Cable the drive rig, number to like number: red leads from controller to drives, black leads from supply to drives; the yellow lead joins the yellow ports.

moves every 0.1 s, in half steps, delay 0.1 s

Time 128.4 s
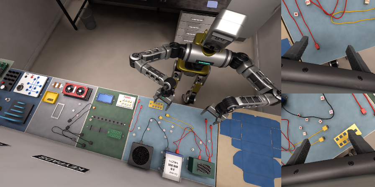C570 R523723309483592465427512567088e482685379 L603733287479595477432503573088e685689310

R482500505498532493500 L445522509504536501500
R482500505500530494496 L445520509504536501496
R482500503500530494500e499494504 L445520509504536501500
R480500503498530493495 L443520508503536503495
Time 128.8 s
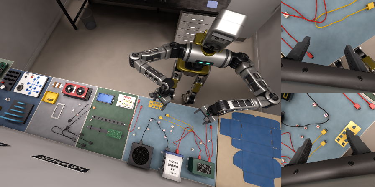C570 R519723310481593469446517583080e482685380 L591737289475596487455500589080e676691307

R480500505497532495500 L445522509501538504500
R480502505497532495496 L445520509501538504496
R482500503497530495500 L443520508503536505500
R482500503497530495496 L443520508502536507496
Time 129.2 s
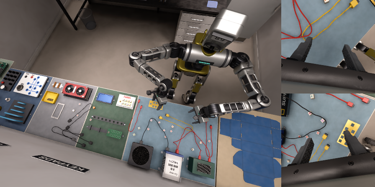C570 R514723311478593472468520593071e482685381 L579742291470595497482498598071e666696305

R480500505497532495500 L445520509500536508500
R480500505497532495496 L445520509500536508496
R482500503497532495500 L445520509500536508500
R482500503497532497496 L445520509499534510496
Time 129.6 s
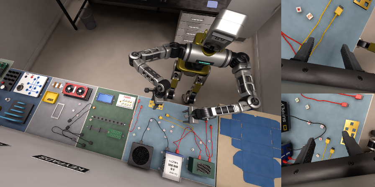C570 R510723312475594476492523597063e481685382 L566746293465594507510496599063e655700305

R482500503497530497500 L447520510499534512500e453516505
R482500503497528497500e498496506 L452518509497532510500
R486500504496522499500 L461512505498524508500
R491500502498514499500 L474508503498516506500
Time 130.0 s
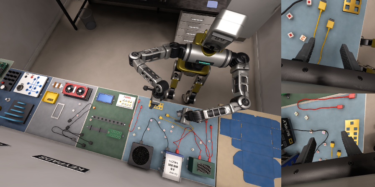C570 R506723313472594480515525596059e481685382 L555751295461591516535499594059e645704307

L489506501
L498502501
R500500500500500500500
hold
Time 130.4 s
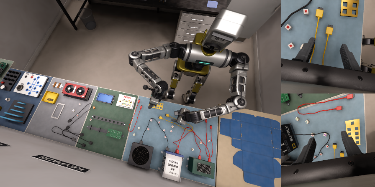C570 R505723313471594481522526594059e481685382 L551752296460590518542500591059e642706307

hold
hold
L501500498
hold
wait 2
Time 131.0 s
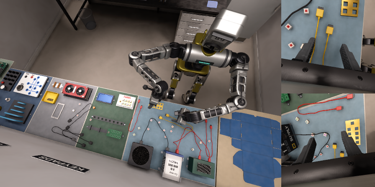C570 R505723313471594481522526594059e481685382 L551752296460590518541500591059e642706307

L493512504500500500491
L483526509502502501477
L473542515
L468554518500500500495
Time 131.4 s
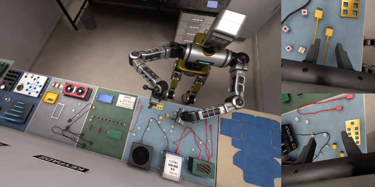C570 R505723313471594481522526594059e481685382 L549756297460590519542499591036e640707308

L475554514
L485546508
L495536503
L500526500
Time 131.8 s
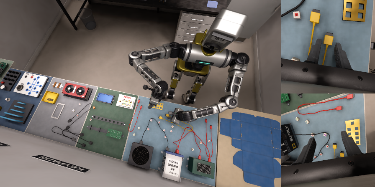C570 R505723313471594481522526594059e481685382 L544767300460590519542499591031e635713311

L500516500
L500510500
hold
hold
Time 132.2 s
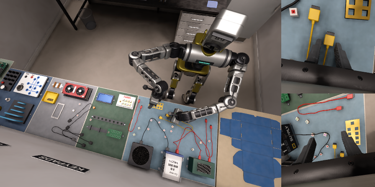C570 R505723313471594481522526594059e481685382 L544770300460590519542500591031e634715311

L500500500500500500469
hold
hold
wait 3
L500494500
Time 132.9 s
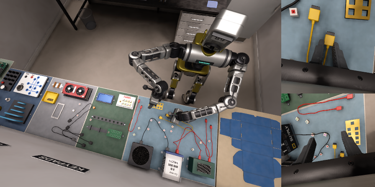C570 R505723313471594481522526594059e481685382 L544770300460590519542500591020e634715311

L502484501500502500500
R502500501500502500500 L510466503500504500500e513478491
R502500501500504500500 L520450510500506500500e523472486
R505504497500506500500 L535446523500510500500e541474483
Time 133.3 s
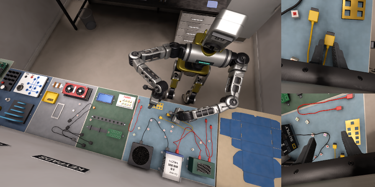C570 R505723313471594481523526594059e481685382 L546765300461590519544500590020e636713310

R510510495502506499500 L548450537502516501500e551480484
R517516491504504501500 L558464550502520501500e558488486
R523520486506502502500 L566476561500524500500
R525522485508500502500 L574486559501524498500
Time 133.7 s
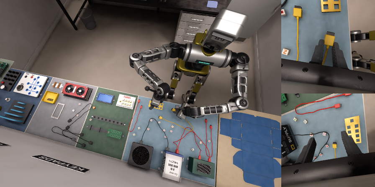C570 R508726311470594484526524594059e482685379 L557755309463590524555500584020e647708307

R526524483507500504500 L581490551501524498500
R528528481507502504500 L583494543502522501500
R533530480509502505500 L579496536502520501500
R540536476513502506500 L563500527501516498500
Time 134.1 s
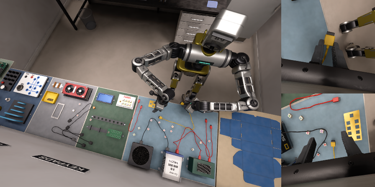C570 R514731307468594490526519595059e486686370 L574753320467590530568500574020e662709306

R548542470513502506500 L541500516501512498500e532492503
R556552464515504506500 L521500508e514496502
R561556462516504509500 Le504502501
R563554462518502509500
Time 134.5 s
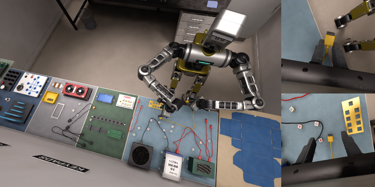C570 R525742300463593502528510596059e496688356 L582753323470590532573500568020e670708307

R558550467517502507500
R543538475511502505500e560514459
R525524485505502504500
R513510491502500501500
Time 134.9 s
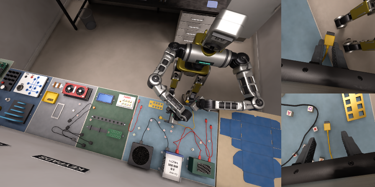C570 R536751294458590512529501596059e512693343 L582753323470590532573499568020e670709307

hold
hold
hold
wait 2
R499498498
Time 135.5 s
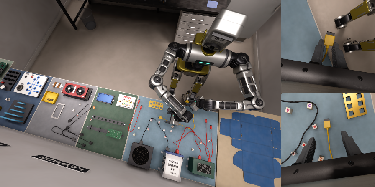C570 R537752293458590513529500596059e515694341 L582753323470590532573499569020e670709307

hold
hold
hold
R491512504500504500491
R482528505500510500477
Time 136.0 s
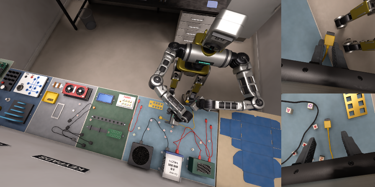C570 R537752293458590513529500596059e515693341 L582753323470590532573499569020e670709307

R471544508500514500500
R468552509500516500495
R475552507500514500500
R484548504500508500500
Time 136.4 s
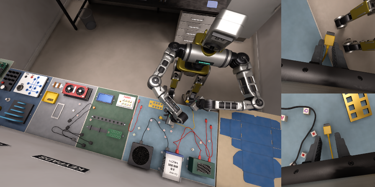C570 R532760294460590517538500592031e512698343 L582753323470590532573500569020e670709307

R491538502
R498528501
R500518500
R500510500
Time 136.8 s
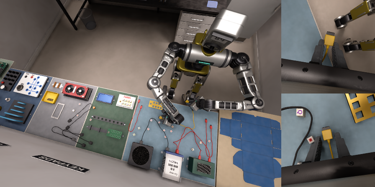C570 R529769295460590518542500591031e512703343 L582753323470590532573499569020e670709307

hold
hold
R500504500500500500469
hold
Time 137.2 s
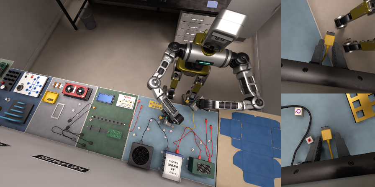C570 R529770295460590518542500591028e512703343 L582753323470590532573500569020e670709307

hold
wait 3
R501496498
R501484498 L501494498
R504458495499496498500e493470504 L502478494498494499500
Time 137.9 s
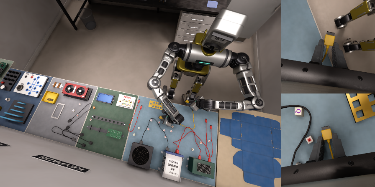C570 R530769295460590518542500591020e512703343 L582753323470590532573499568020e670709307

R507434490495492494500 L505460491494488498500
R511416482494488492500 L508440488493484496500
R514406479493484490500 L507426483493482494500
R517400476493482488500 L508420481492480493500
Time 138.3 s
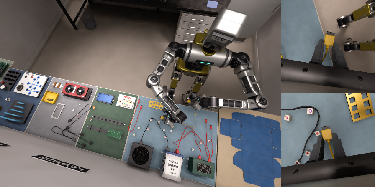C570 R531754292463592512535502594020e510696344 L583743320469592526566501575020e671704307

R520402475491480487500 L509422482491478495500
R527408466489478488500e510452501 L513428477491474495500e510444503
R535416458489476488500 L515434469489470495500
R544420450487474488500 L519440462487468496500
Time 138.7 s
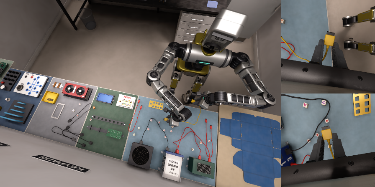C570 R536733285471596500520506598020e510686345 L585726315470594513551504586020e672692306

R548424443485472487500 L520444460486468498500
R548426441482472489500 L521446458486468498500
R547428445482472491500 L521446458487466500500
R540436457483472493500 L519452464489466501500
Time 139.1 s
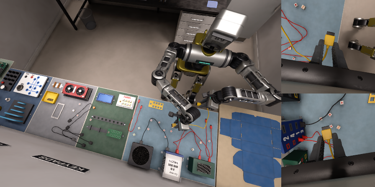C570 R547716273482597484500517599020e518679342 L590713306470595496528513595020e675683308

R530450475488472497500 L519462472491466502500
R517468499494472500500e493484510 L517476478496464501500
R505484518496470505500e475488515 L517488486500464500500
R498492529498470508500 L515494490502464501500
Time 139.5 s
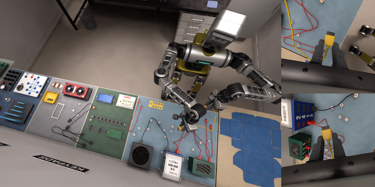C570 R553706270488596473479524595020e522675342 L594706301472595483502518598020e678677310

R498494535500472508500 L515494490503464503500
R498496535500472508500 L515494490503466505500
R498496535500472508500 L517494491501466504500e514488508
R498494535500472508500 L517494492501464502500e510484509
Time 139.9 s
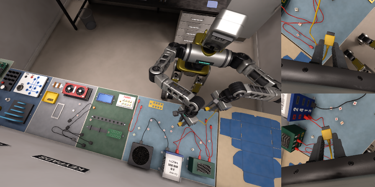C570 R552705277488594469457523587020e514674346 L597705298475594478475516596020e679675311

R498494535500472508500 L515494492503464505500
R497494532500472508500 L515496490503464505500
R497494532501472511500 L515496490501464504500
R498494535501472511500 L515494490498464506500
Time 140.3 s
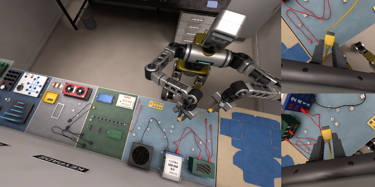C570 R552704284489593466437520575020e508674350 L601704296479594473449513585020e681673313

R498494535499472510500 L517494491500464506500
R498494535499472510500e479492521 L517494492500466506500
R497494532499472510500 L515494492500466508500
R499494533499472510500 L515494490498464508500
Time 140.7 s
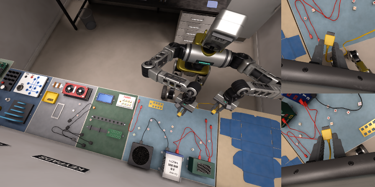C570 R551702292489592463421514560020e503673354 L604702294482593467428510568020e683672314

R499494533499472512500 L515494490498464508500
R496496534500472513500 L515494490499466510500
R496494534500474513500 L515494490499466510500e510490507
R499494533499474512500 L515494492497466510500
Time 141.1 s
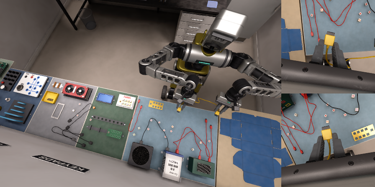C570 R551701300489591460409507541020e499673358 L608701292485591462411505546020e685671315

R499496531499476510500 L514494494497468510500
R500498523500482508500 L512498493498476506500
R500498515501488504500 L508498494499486504500
R500498506501494502500 L503498497499494502500
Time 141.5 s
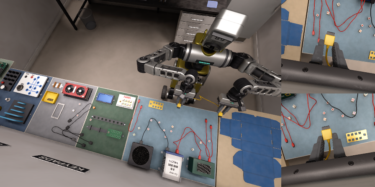C570 R550700305489590457404500526020e496672362 L611700291489590458404500526020e686669316

R499498502
hold
L500500500500500500500
hold
B502500500
B510500500
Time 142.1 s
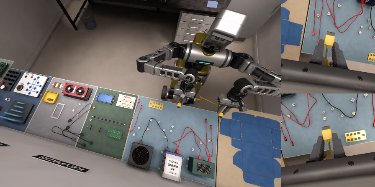C570 R550700306489590458403500525020e496672362 L611700290489590457403500525020e687669316

B524500500
B539500500
B547500499
B547500499
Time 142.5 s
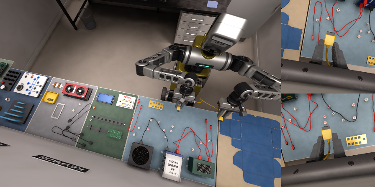C570 R548700297489590457403500525020e494672353 L609700281489590457403500525020e684669307

B538500500
B522500500
hold
hold
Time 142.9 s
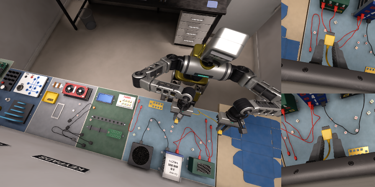C570 R544701280489590458403500525020e490672337 L604700264489590458403500525020e680669291

L501498504
hold
hold
hold
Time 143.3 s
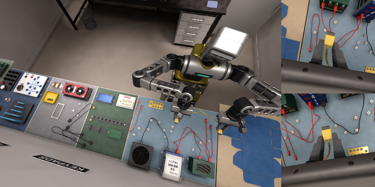C570 R544700281489590458403500525020e490672338 L604700265489590457403500525020e680669291

hold
hold
hold
R493512496 L495512494
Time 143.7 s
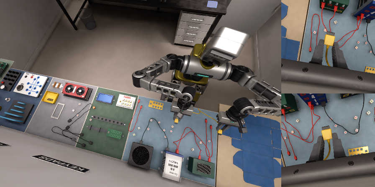C570 R544700281489590458403500525020e490672337 L604700265489590457403500525020e680669291

R483526487 L489526486
R469548476 L483548474
R457564469 L477564466
R450576464 L472574461
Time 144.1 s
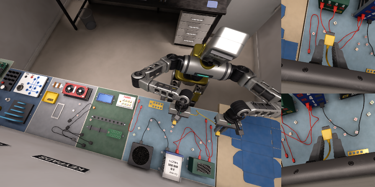C570 R540706278489590458403500525020e487676338 L602706262489590457403500525020e679672289

R448578464 L471576458
R448578464 L471578458e474534482
R449578462 L471578458e473532484
R449578462 L471578458e469532485
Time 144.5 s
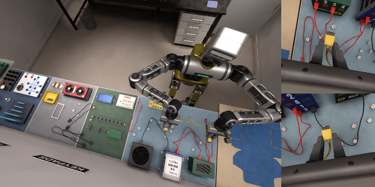C570 R529723271489590458403500525020e483686341 L596723253489590458403500525020e673680285

R449580462 L471580458
R448578464e494528507 L472578461
R448576464 L472578461
R452574465 L473574459500498500500
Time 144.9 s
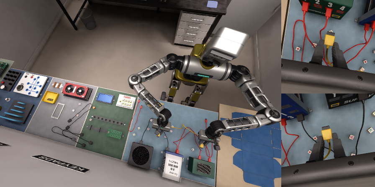C570 R518740262489590458403500525020e481694343 L589740244489590458403500525020e666688282

R456570464500498500500 L474568461
R468554468 L480554467
R479538473 L488538471
R488524478 L493524475
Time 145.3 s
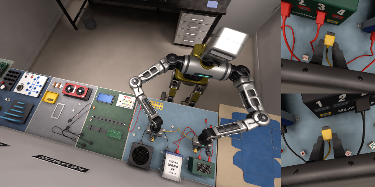C570 R508755255489590458403500524020e481700342 L584755236490590458403500524020e658696280

R494516479 L494516479
R496510484 L496510484
R498508491 L498506491
hold
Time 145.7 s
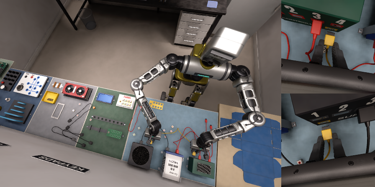C570 R506760250489590458403500524020e483702339 L583759231489590457403500524020e655699280

R501500498 L498500499
hold
hold
hold
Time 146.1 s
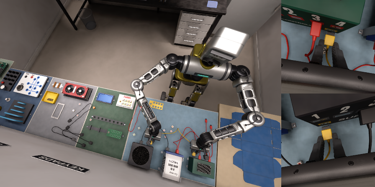C570 R506760250489590458403500524020e484703339 L582760231489590457403500524020e655699280

hold
R499500502
L501500502
R499500502
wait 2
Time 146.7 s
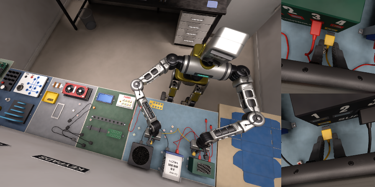C570 R506760250489590458403500524020e484703339 L582760231489590457403500524020e655699280

R501498498 L501500498
R499498496 L499500498
R500496494 L499500496
R500496494 L499500496
R500498494 L498500493
